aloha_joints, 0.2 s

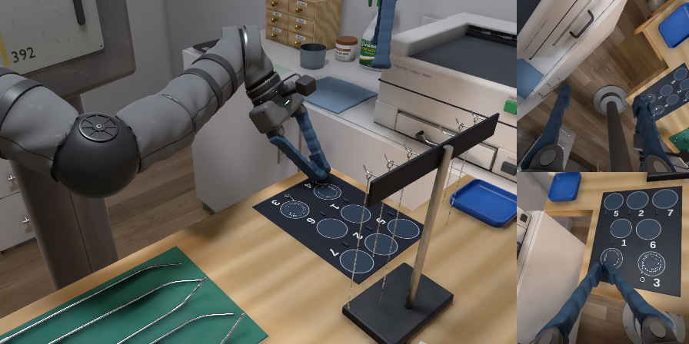R joints 66 -14 -90 91 69 -114 136, 448 250 25, 56 17 -81, 9 -99 -14, 2. L joints 89 78 -73 106 143 -133 104, 445 465 189, 0 0 -100, 44 -90 0, 124. Camera 786 -373 477, -51 67 -54, 80 60 -1
[1.546, 1.354, -1.275, 1.850, 2.491, -2.317, 1.807, 1.00, 1.155, -0.248, -1.564, 1.580, 1.204, -1.992, 2.366, 0.02]

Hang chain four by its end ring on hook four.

[1.546, 1.354, -1.275, 1.850, 2.491, -2.318, 1.807, 1.00, 1.144, -0.239, -1.570, 1.582, 1.178, -1.964, 2.359, 0.05]
